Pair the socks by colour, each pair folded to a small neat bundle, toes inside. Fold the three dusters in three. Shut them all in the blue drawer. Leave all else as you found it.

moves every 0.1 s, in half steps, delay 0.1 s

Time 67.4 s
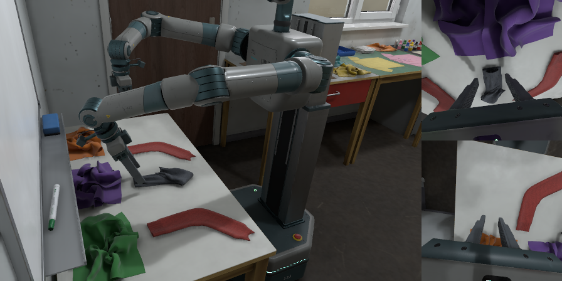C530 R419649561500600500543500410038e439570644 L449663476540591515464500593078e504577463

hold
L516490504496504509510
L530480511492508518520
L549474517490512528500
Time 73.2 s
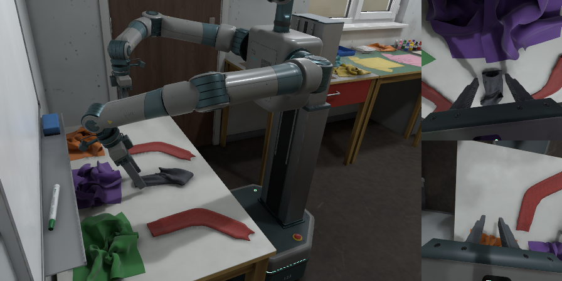C530 R419649561500600500543500410038e439570644 L449669476539591515464501593078e505581462

hold
L502500501
L502500501500500500489
hold
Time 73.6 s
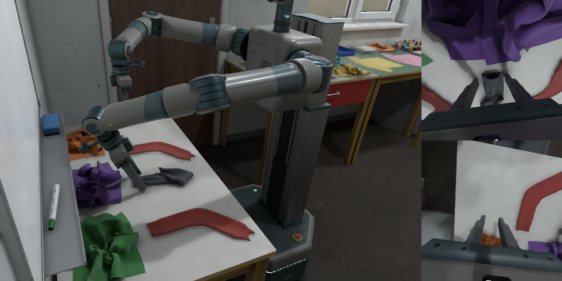C530 R419649561500600500543500410038e439570644 L449670476539591515464501593075e505582463

hold
hold
L503500499500500500489
hold
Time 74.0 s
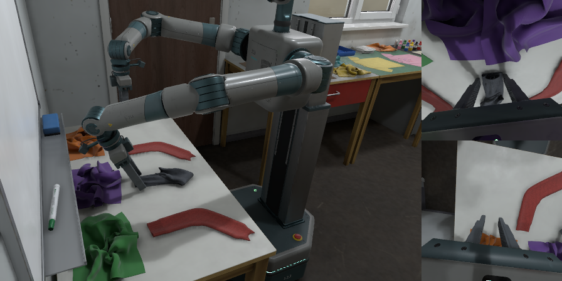C530 R419649561500600500543500410038e439570644 L449670476539591515464500593056e504582463

hold
hold
L503500499499498502490
hold
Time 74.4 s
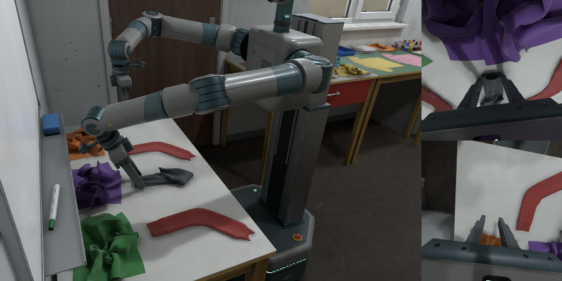C530 R419649561500600500543500410038e439570644 L449670476539591515464500593046e504582463

L503500499500500500497
L503500499500500500500
L504500500500500500490
hold
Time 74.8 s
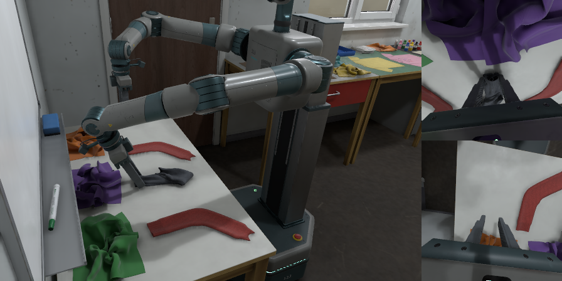C530 R419649561500600500543500410038e439570644 L449670476539591515464500593033e504582463

hold
hold
hold
L504500502500500500490
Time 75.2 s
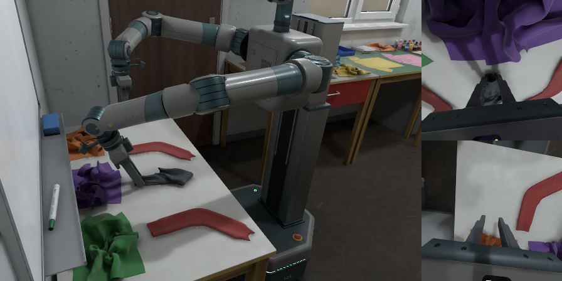C530 R419649561500600500543500410038e439570644 L449670476539591515464500593033e505582462

hold
L504500502498500499497
hold
L504500502500500500490
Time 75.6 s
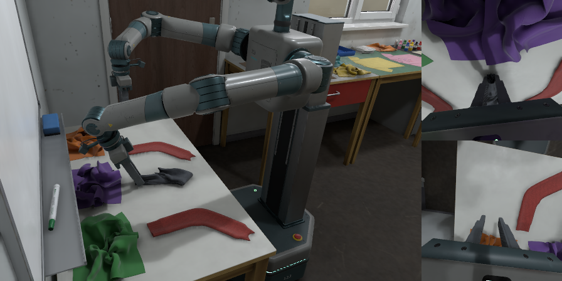C530 R419649561500600500543500410038e439570644 L449670476539591515463500593020e505582462

hold
hold
L504500500500500500495
L504500500500500500495
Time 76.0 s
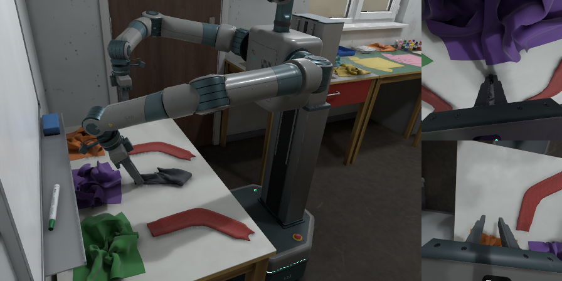C530 R419649561500600500543500410038e439570644 L449670476539591515463500593007e505582462

hold
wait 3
L504494500497500507500
L504486500494500515500e517466475
L504476500490500524500e536442457
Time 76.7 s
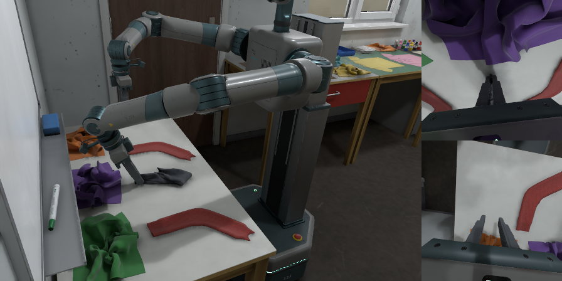C530 R419649561500600500543500410038e439570644 L449670476536592514463500593007e506580460

L506470500489500532500e546426448
L508466501487502536500e554426445
L508466501486500538500
L507468503487500536500
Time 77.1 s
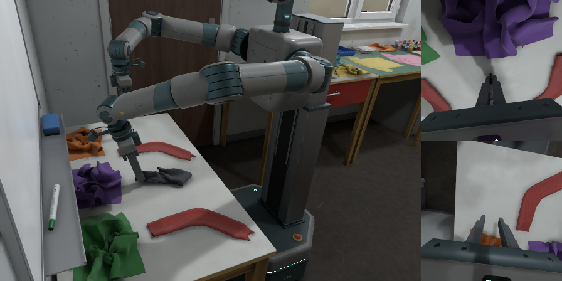C530 R419649561500600500543500410038e439570644 L450666476519598506464501593007e514568452

L507470503488500534500
L508472506489502532500
L510474507489502532500e544466467
L513474505489502530500e543480466
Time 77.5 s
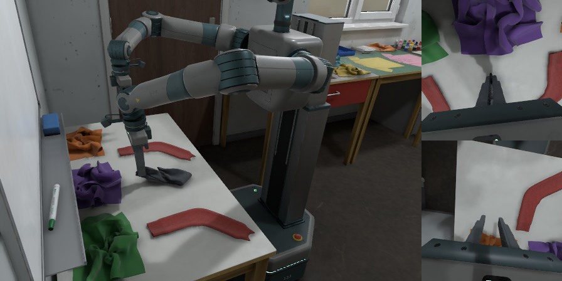C530 R419649561500600500543500410038e439570644 L451661476501600499464501593007e522559446

L513476505491502531500
L515476506491502531500
L515476506491502531500
L517476507489502530500
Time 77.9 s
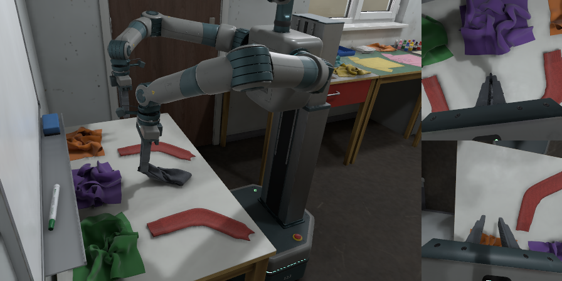C530 R419649561500600500543500410038e439570644 L453658477484598493465500594007e530555441

L517478507490502528500e534492477
L518478508490502528500e534510471
L517478507490502528500e531516472
L518478508489502530500
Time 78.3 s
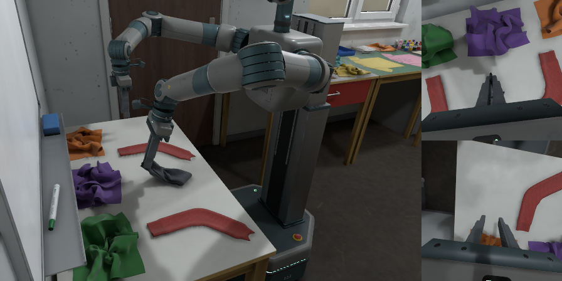C530 R419649561500600500543500410038e439570644 L455655478468594488465501594007e535554436

L518478508489502530500
L520478509489502530500
L519478510489502530500
L522480509490504528500
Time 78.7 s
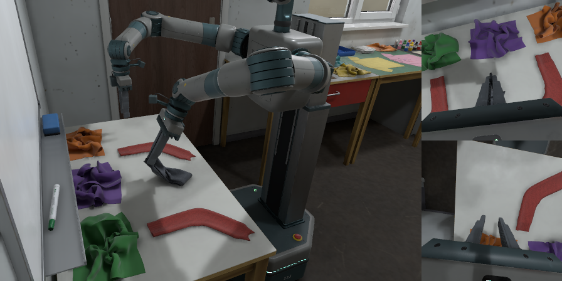C530 R419649561500600500543500410038e439571644 L458651479453587483466501594007e540556433

L524484510490504528500
L527488509490504528500
L528490512492504529500
L532494511492504529500e514540482
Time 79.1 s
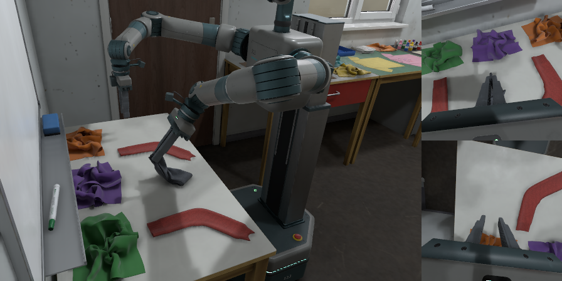C530 R419649561500600500543500410038e439571644 L462649480440577479468501595007e543560430

L536498513492506529500
L542500513492506529500
L546504515493508527500e523574477
L543504512494506524500e525574478
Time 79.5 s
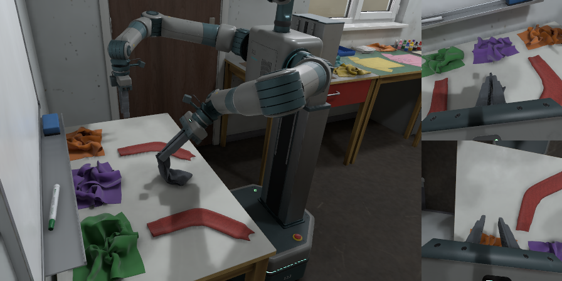C530 R419649561500600500543500410038e439571644 L468650482428566478471500596007e546569427

L534502508494506519500e526572480
L522500505496504514500e518548488
Le511528494
hold
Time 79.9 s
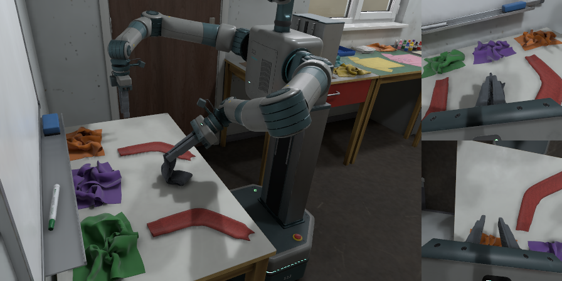C530 R419649561500600500543500410038e439571644 L472650483422559479474500596007e549577424

hold
hold
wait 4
L494498500500498496500
L484496497502496490500
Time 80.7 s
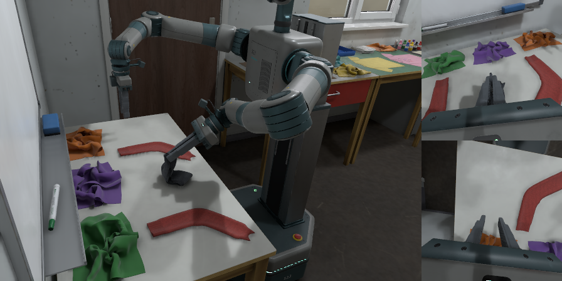C530 R419649561500600500543500410038e439571644 L472650483422559479474500596007e549578424

L472496495505496483500
L462494493508494477500
L460494492509494473500
L461494490507494473500
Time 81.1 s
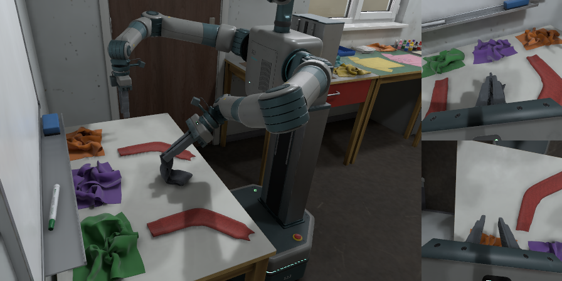C530 R419649561500600500543500410038e439571644 L467650482428566478471500596007e546571426

L465496490510494472500e477446523
L471500492510496472500
L474504494510496472500
L477508492510496472500
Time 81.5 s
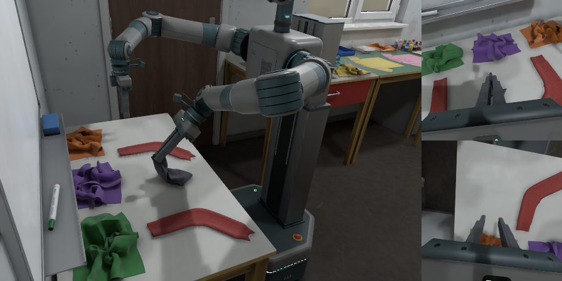C530 R419649561500600500543500410038e439571644 L462650480440578479468501595007e543563429

L477510492511498470500
L479514493511498468500
L479516493511498468500
L481516494511498468500
